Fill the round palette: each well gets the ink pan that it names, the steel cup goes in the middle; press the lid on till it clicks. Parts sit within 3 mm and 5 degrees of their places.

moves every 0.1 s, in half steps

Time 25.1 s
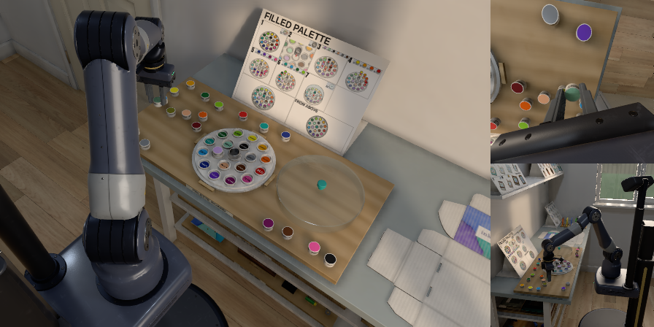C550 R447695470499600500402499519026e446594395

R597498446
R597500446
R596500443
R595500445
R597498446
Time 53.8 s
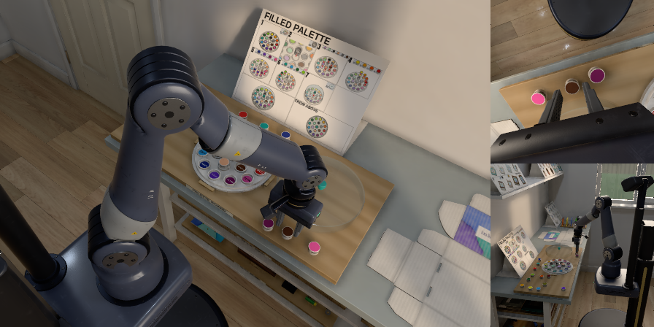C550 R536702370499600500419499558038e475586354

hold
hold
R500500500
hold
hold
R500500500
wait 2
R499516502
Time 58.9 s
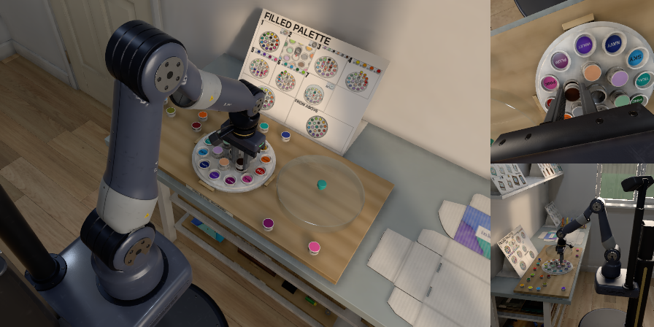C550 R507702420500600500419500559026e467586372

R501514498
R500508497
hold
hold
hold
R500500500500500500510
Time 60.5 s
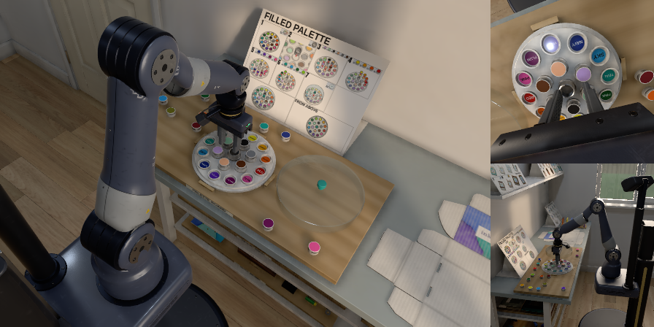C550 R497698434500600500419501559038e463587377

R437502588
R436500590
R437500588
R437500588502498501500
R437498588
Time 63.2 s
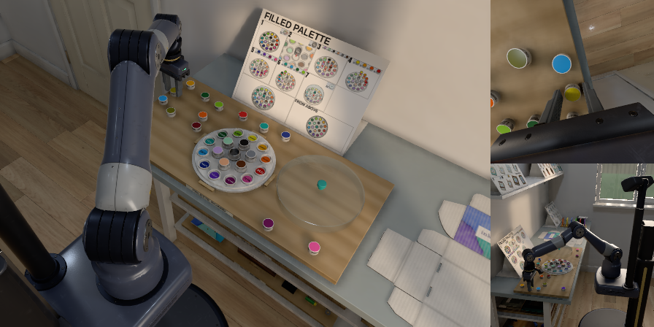C550 R452708500500600500419500559038e449618421

hold
R500496497500500500462
hold
hold
R501498498
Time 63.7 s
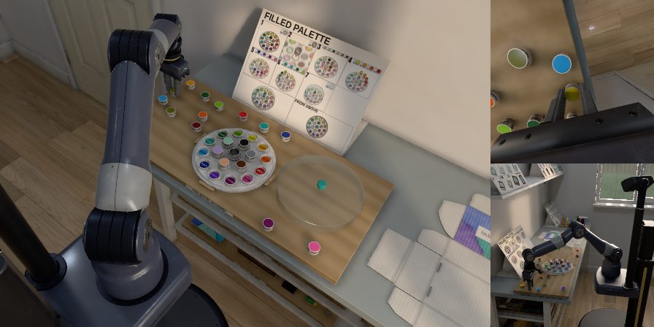C550 R452708500500600500419500559026e448618421

hold
hold
hold
R500482497
R501464496
R509442489
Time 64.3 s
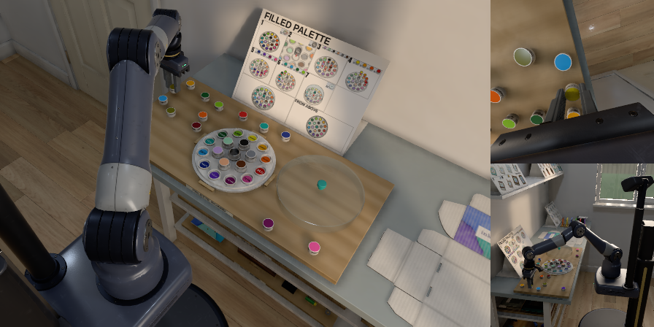C550 R452703499500600500419500559026e449616420

R523432480
R548450460
R572478441
R584492433
R581496433
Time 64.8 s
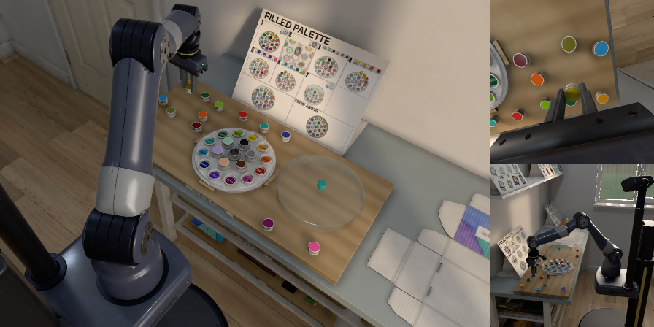C550 R467694488500600500419500559026e455605409

R584498430
R583498431
R584500433
R584500433
R581498433
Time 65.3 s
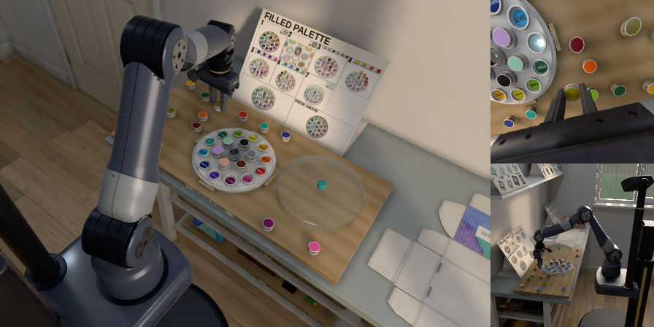C550 R490694470500600500419500559026e464598398

R583498431
R586498431
R580500434
R568514445
R553528456
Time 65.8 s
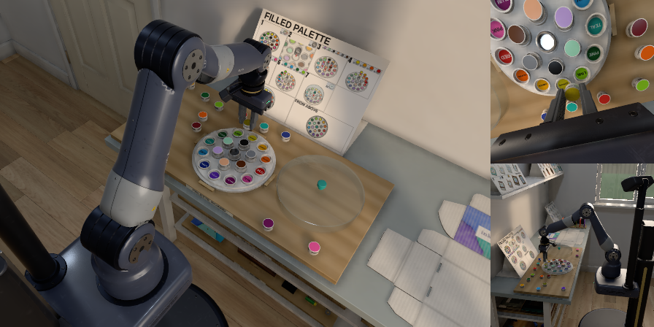C550 R513697451499600500419500559026e472595390

R529532475
R512528489
R503516497
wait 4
R498498499
hold
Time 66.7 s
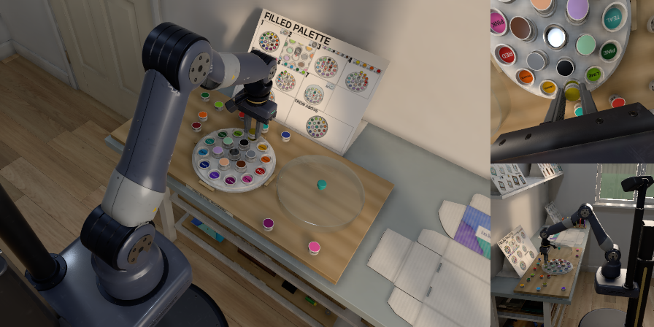C550 R516702449500600500419500559026e475597390

hold
R498500499
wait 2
R500502497
R500506497
R500510497
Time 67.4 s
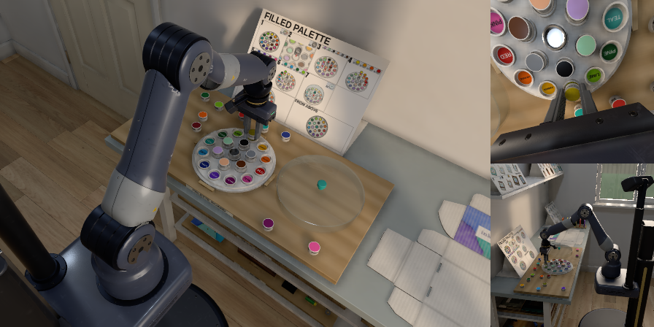C550 R516703449500600500419500559026e475597390

R500512497
R498508499
R498502499
hold
hold
R500500497500500500510
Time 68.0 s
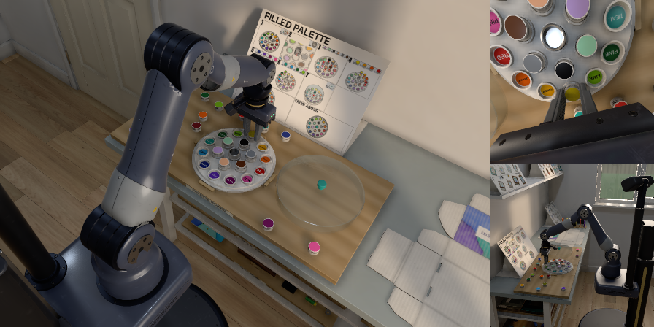C550 R516704449500600500419500559026e476598391

R500500497500500500507
hold
hold
R499490502
R496474505
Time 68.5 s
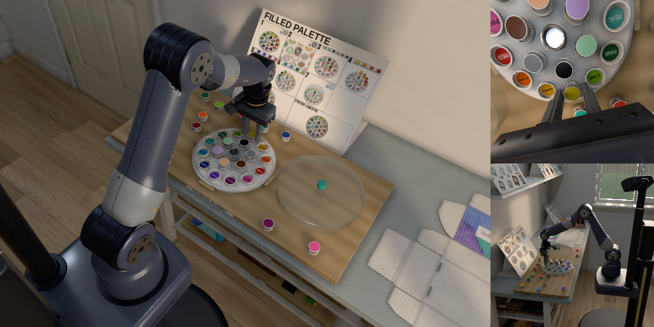C550 R515704449500600500419500559033e475597391

R483468517500500500505
R465472538
R449480559
R440490570
R433496574
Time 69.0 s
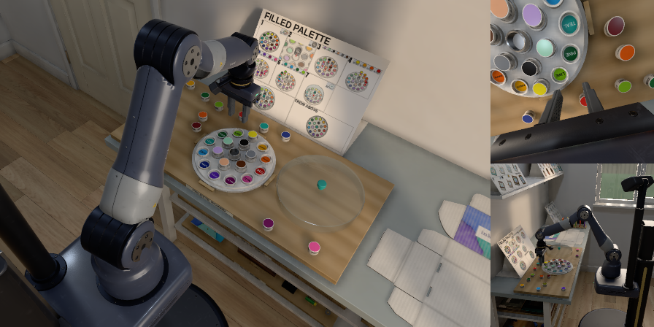C550 R505698461500600499419500559038e470598395

R432498576
R435500576
R433498577
R433498577
R432498576
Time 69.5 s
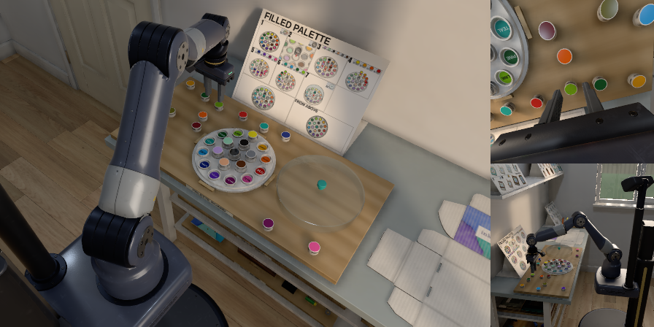C550 R487698483500600499419501559038e464606408

R432498576
R433498577
R437500573
R443502567
R454508553
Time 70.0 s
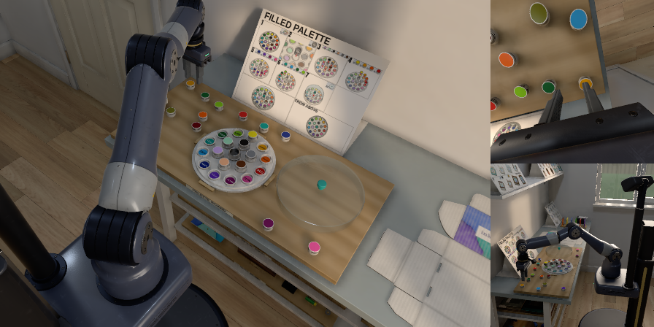C550 R467698506500600499419501559038e456621422

R468520534
R484518515
R495508503
hold
R503498497502500501500
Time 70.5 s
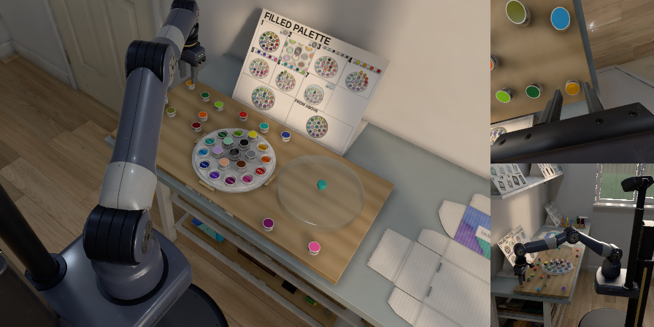C550 R464702509500600499419500559038e454628426

hold
hold
hold
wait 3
R501516498
R502532501
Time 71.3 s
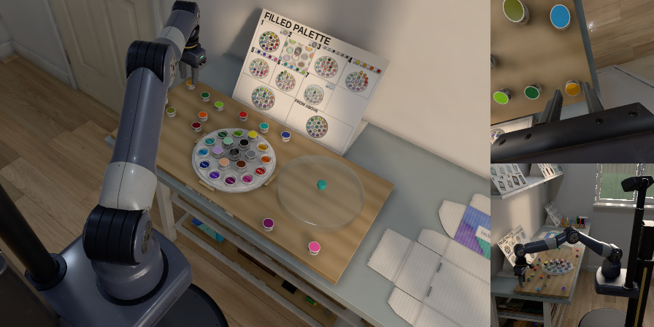C550 R464704509500600500419500559038e455628426

R500530500
R501516498
R500506497
hold
R500498497
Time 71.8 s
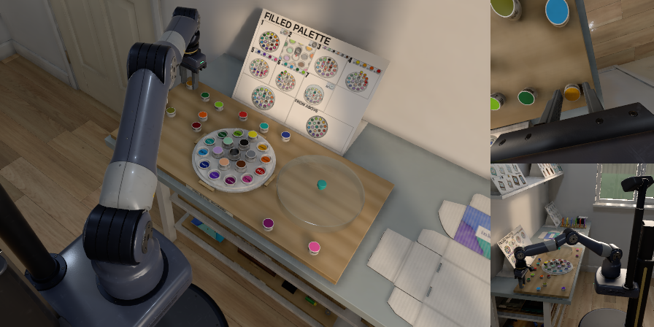C550 R464708510500600500419500559038e455630427

R501498498501500498462
hold
R500498497
hold
hold
hold
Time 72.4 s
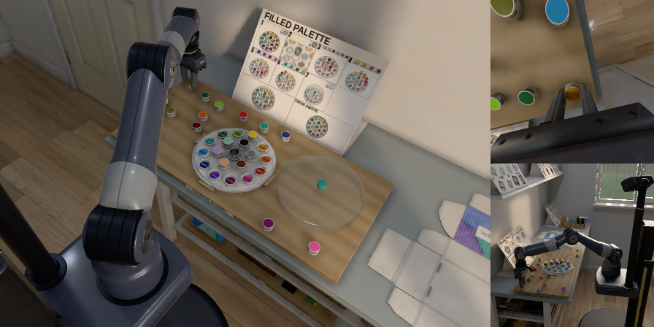C550 R465708510500600500419500559026e455629427

R500482497499500502500
R501462496
R508442488
R518434476
R539452452
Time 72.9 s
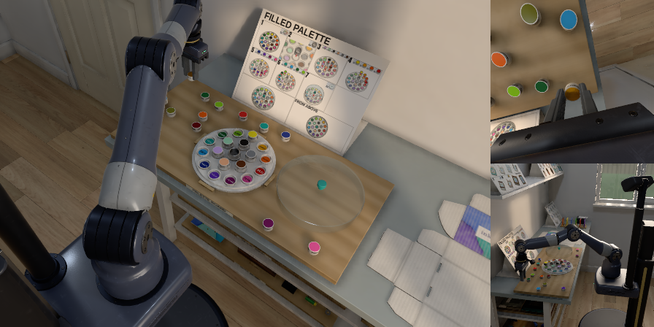C550 R466697507500600500419500559026e455624424

R557478430
R568492418
R569496417
R568498418
R568498418
